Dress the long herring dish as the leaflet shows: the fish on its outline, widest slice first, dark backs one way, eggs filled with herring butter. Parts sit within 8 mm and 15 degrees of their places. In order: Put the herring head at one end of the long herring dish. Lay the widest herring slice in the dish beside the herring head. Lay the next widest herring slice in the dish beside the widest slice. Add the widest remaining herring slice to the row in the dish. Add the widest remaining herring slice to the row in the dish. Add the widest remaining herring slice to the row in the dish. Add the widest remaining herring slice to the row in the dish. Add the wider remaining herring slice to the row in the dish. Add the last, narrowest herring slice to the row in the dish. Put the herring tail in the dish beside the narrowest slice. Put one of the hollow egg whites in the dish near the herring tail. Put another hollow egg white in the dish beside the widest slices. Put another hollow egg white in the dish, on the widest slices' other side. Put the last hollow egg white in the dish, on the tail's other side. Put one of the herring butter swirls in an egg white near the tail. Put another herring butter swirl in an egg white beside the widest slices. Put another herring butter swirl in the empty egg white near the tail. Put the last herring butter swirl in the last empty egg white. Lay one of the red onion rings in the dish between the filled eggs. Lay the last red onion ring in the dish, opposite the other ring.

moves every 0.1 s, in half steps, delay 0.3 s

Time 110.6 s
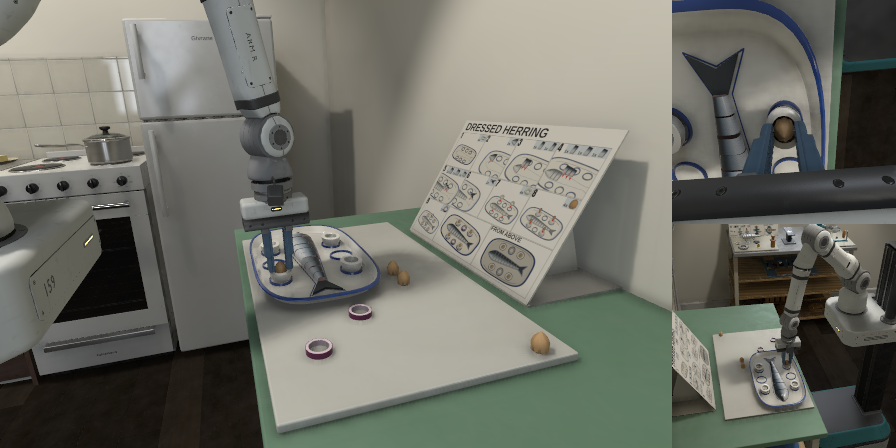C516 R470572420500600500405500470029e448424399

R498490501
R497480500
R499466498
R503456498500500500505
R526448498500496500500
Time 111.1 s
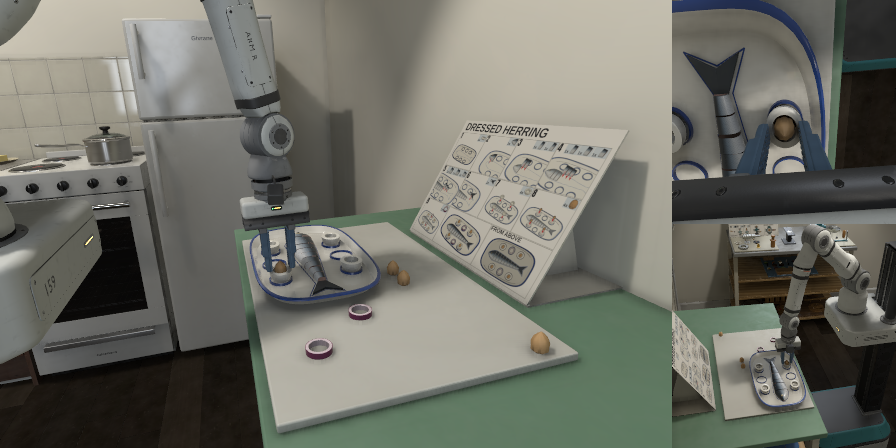C516 R470571420500600500405500470030e447423399

R551450494500490500500
R583468489500484500500
R604486488500480500500
R614498488498480501500
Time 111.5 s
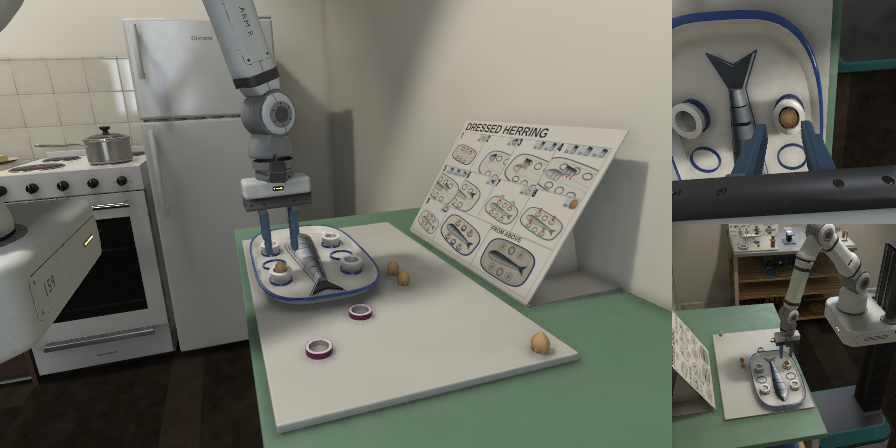C516 R473562419500600500405500468035e444418395

R617500488499480498500
R616508487499478498500
R614518488499478498500
R607536488500480500500
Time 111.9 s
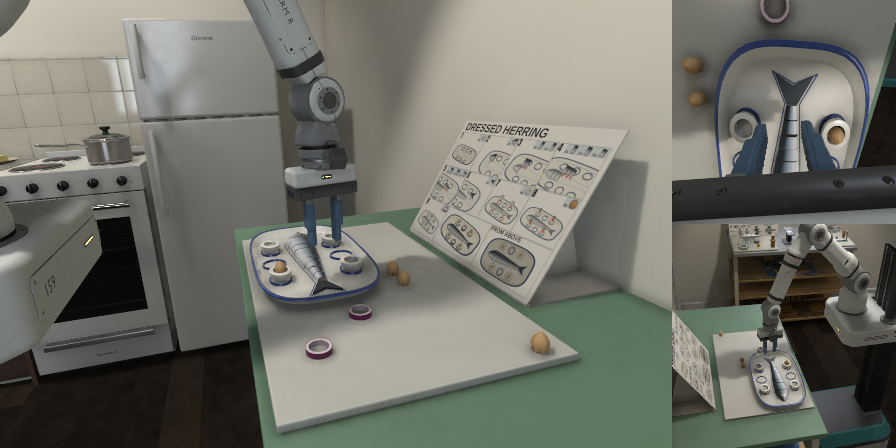C516 R497559417500600500411500454035e453421388

R595548490500484500500
R571544491502488499500
R546532495500492497500
R522516499
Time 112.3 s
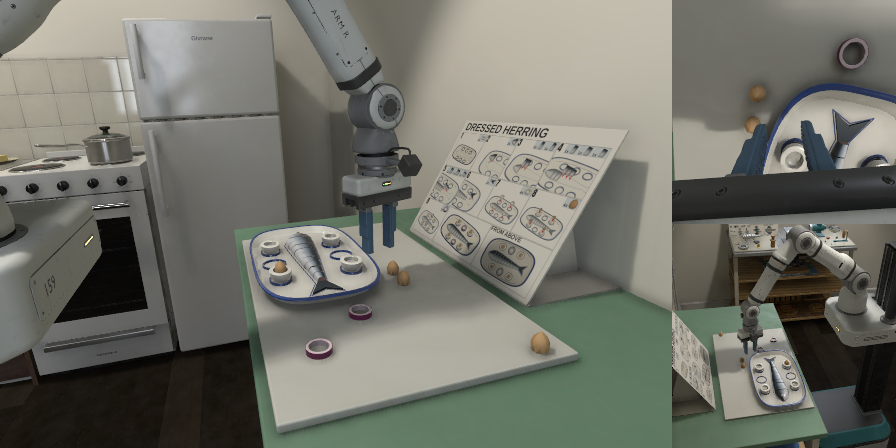C516 R518566414499600500418499442035e466434387

R506506501499498498500
hold
hold
hold
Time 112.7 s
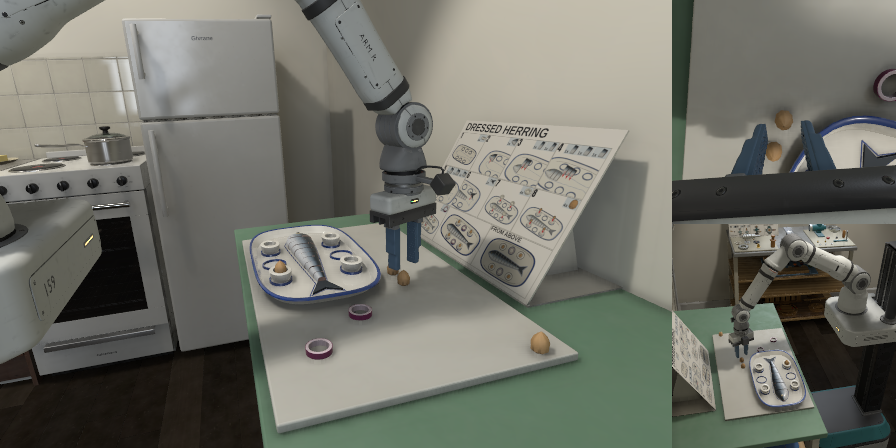C516 R525570414500600500420500439035e470439387

R499510498
R497522500
R497528500
R500528500500500500485
R500520500
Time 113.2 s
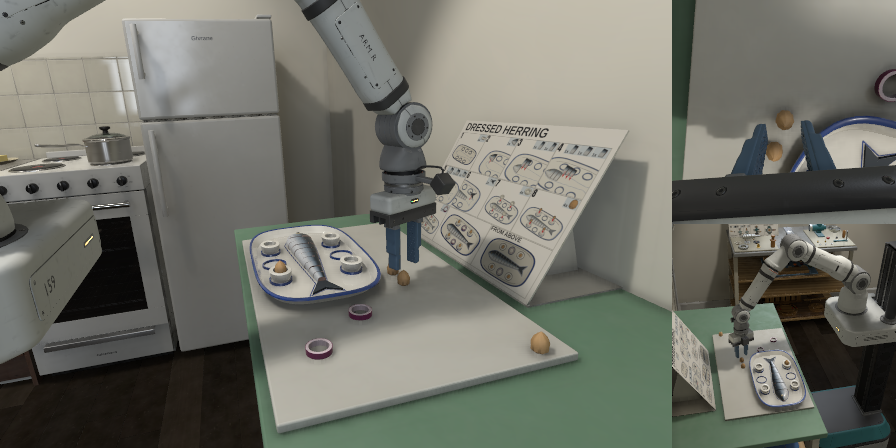C516 R524572414500600500421500439035e470441387

R500512500
hold
hold
hold
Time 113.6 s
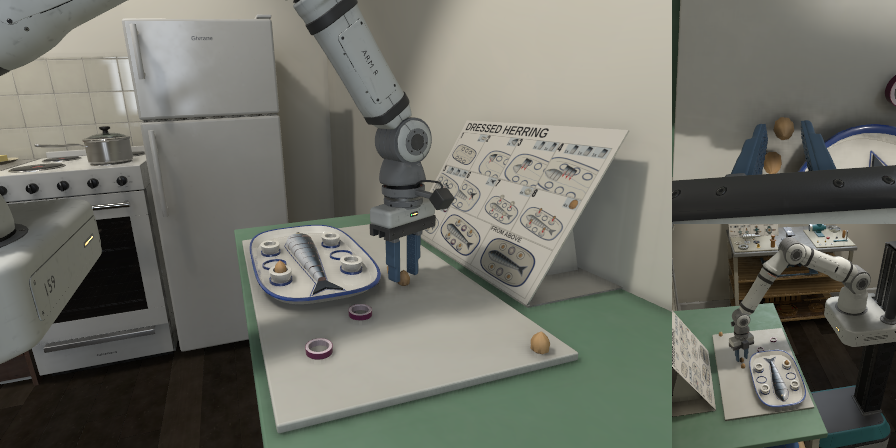C516 R524576414500600500421500439035e472443388

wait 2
R500488500
R499472498
R499452498
R497440502
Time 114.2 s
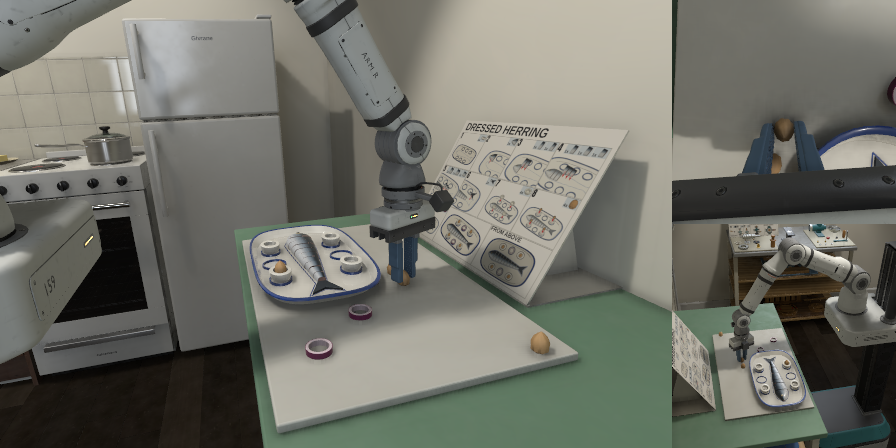C516 R524577414500600500421500439021e472444388

R485438524
R469446549
R450468579
R436488597
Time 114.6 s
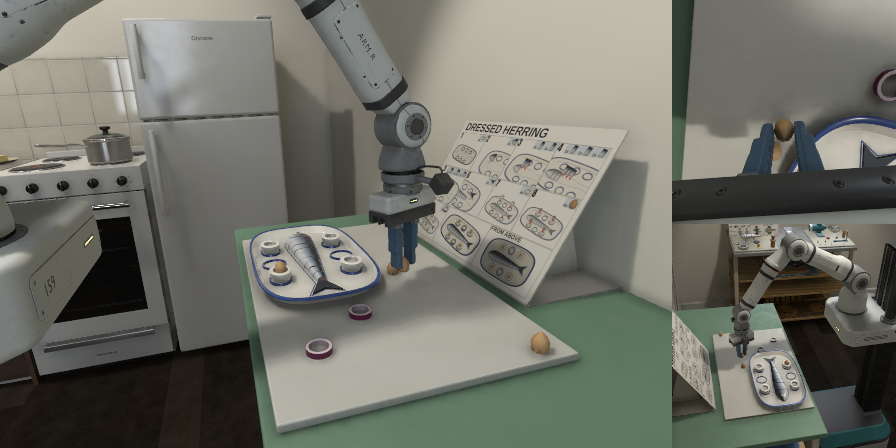C516 R524567414500600500421500439021e467436387

R432500608501500502500
R432500608
R432500608
R430500606
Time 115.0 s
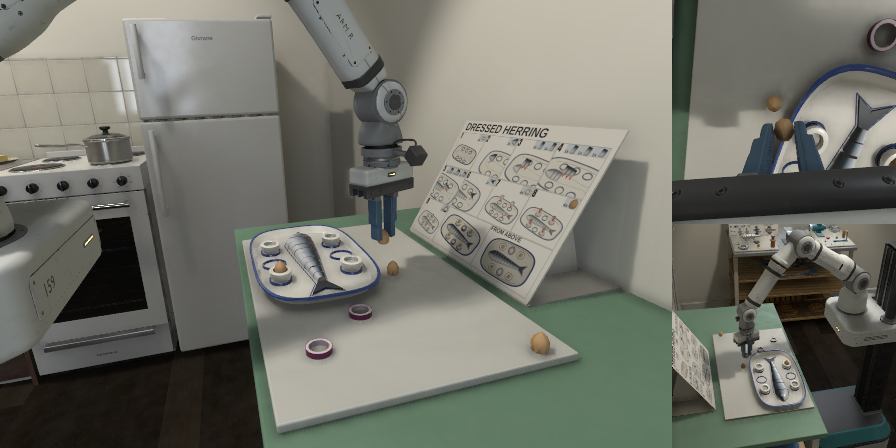C516 R515561428500600499421500439021e461433393

R436502600
R444504588
R459506564
R472504542
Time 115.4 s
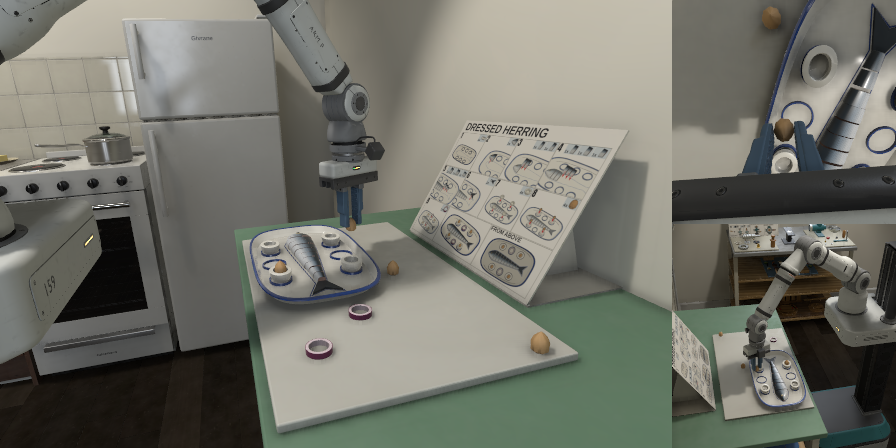C516 R501561449500600500421500439021e453434405

R486500521
hold
hold
hold
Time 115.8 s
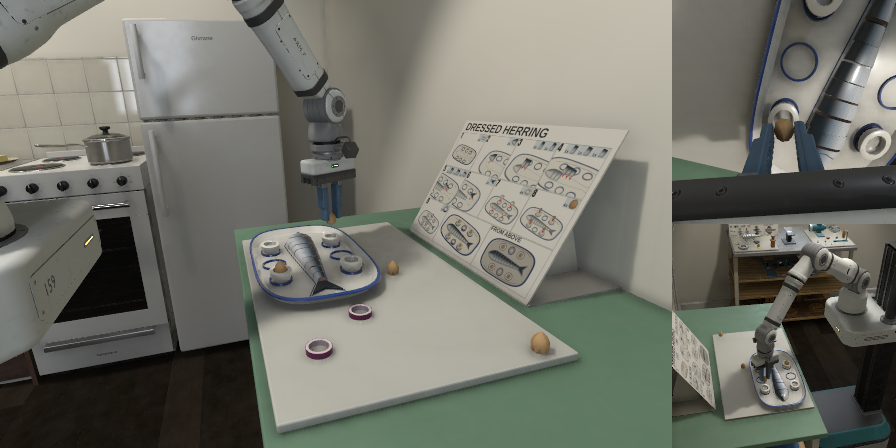C516 R492562464500600500421500439021e448437413

R503514500
R503530500
R501542502
R500538500
R500530500
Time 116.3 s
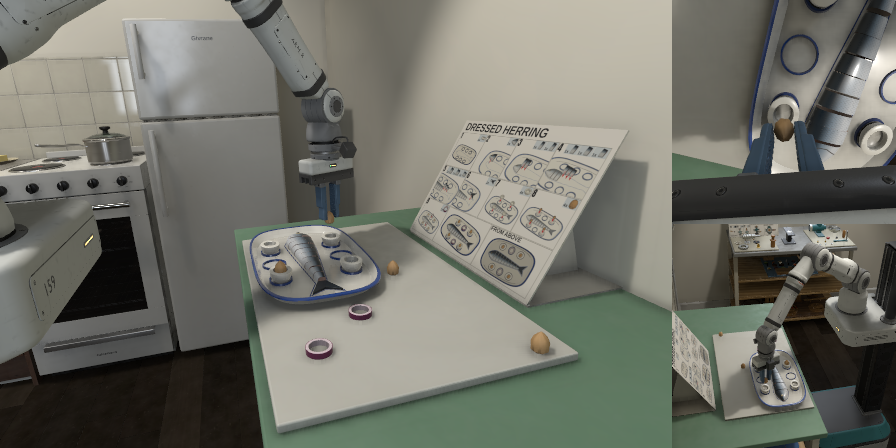C516 R492563465500600500421500439021e448438414

R500518500
R500510500
R500506500500500500509
hold
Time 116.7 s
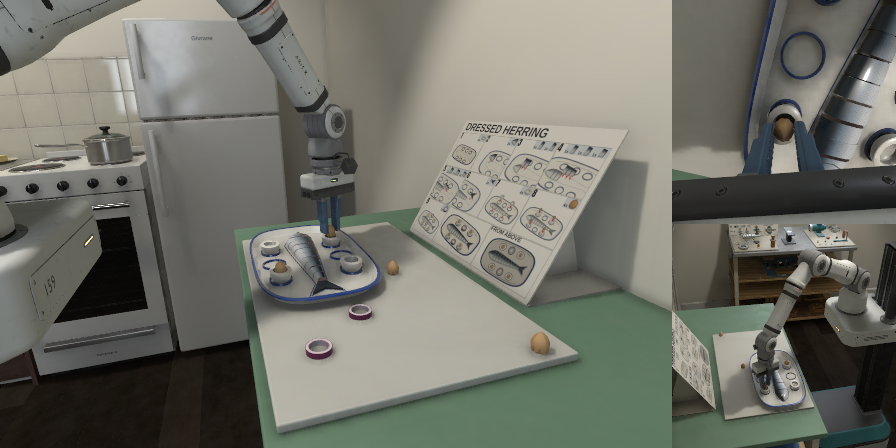C516 R492571465500600500421500439021e450444416

hold
hold
hold
hold
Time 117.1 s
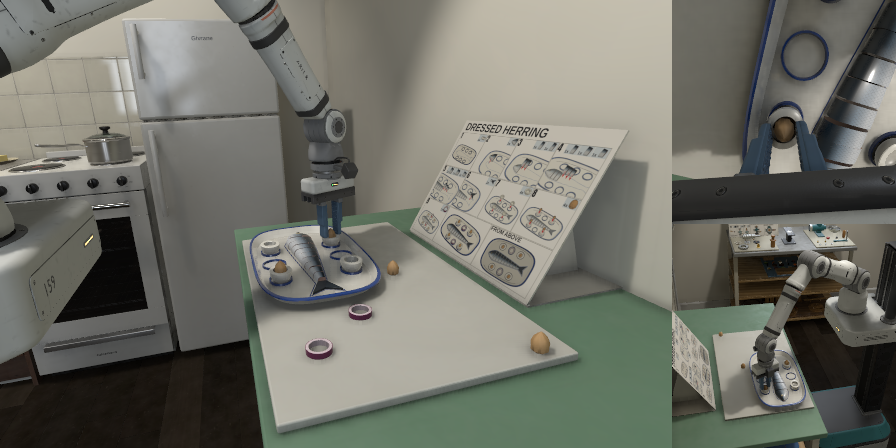C516 R492573465500600500421500439029e450444416

R500490500
R499480498
R499466498
R502456496500498500505
R516448478500492500500
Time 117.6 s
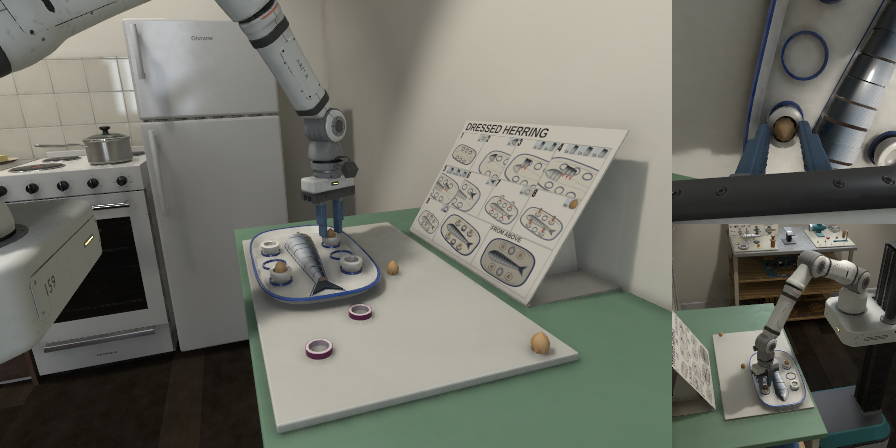C516 R492571465500600500421500439030e450444416

R533450452500482500500
R556466422500472500500
R571488402500464500500
R578506392499460498500
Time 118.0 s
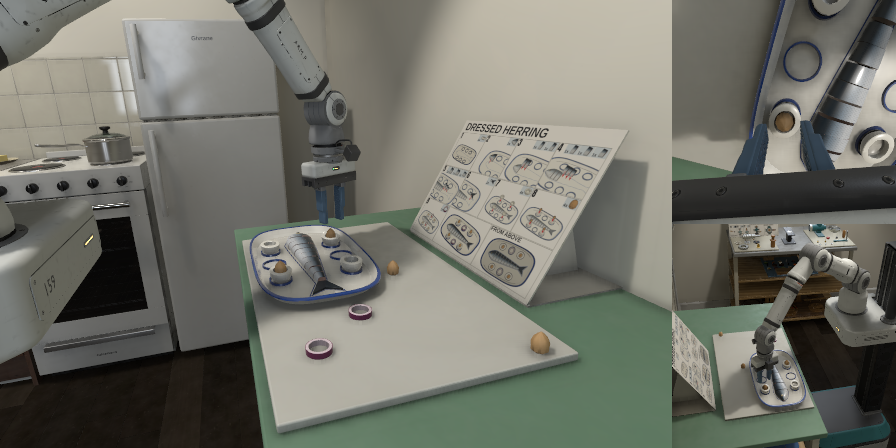C516 R495561460500600500424500435035e450436411

R580514393499460498500
R573530401499462498500
R564548413498466501500
R547548433498476501500
